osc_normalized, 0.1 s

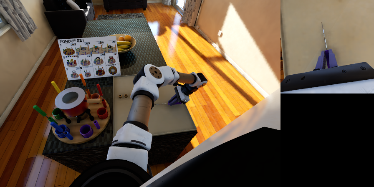R 566 -455 776, 24 48 -85, 90 -44 0, 12. Base. Camera 237 -39 1435, 57 -33 -76, -50 -87 0

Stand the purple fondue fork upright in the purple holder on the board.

[0.011, 0.054, 0.034, -0.040, 0.028, -0.099, 1.00, 0.000, 0.000, 0.000]
